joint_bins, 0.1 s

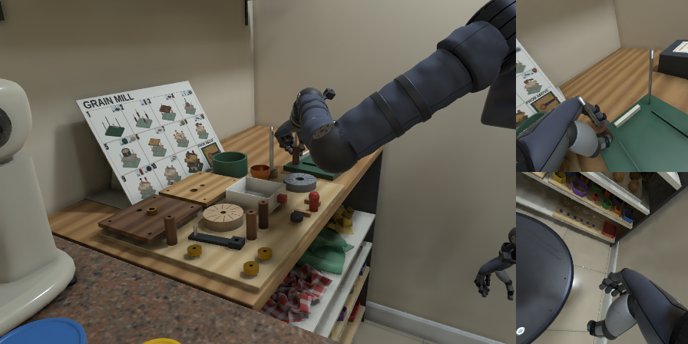R joints -24 12 -8 49 26 -10 -12, 96 -290 488, -37 0 -93, 93 0 -37, 60, tips 15 9 125, 21 84 126, 4 85 125, -12 85 122, -28 87 109. L joints 41 38 -49 97 36 -59 52, 607 147 963, 4 -30 -95, -100 -1 -4, 15, tips 15 -32 124, 24 -61 126, 7 -63 125, -10 -43 56, -22 -42 50. Torso joints 801. Camera -155 956 1308, 71 -61 -35, -65 -76 -1

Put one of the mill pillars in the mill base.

128 128 128 128 128 128 128 160 128 128 128 128 128 128 128 128 128 128 128 128 128 128 128 128 128 128 128 128 128 128 52 128 129 128 128 126 128 127 127 128 128 128 128 128 128 128 128
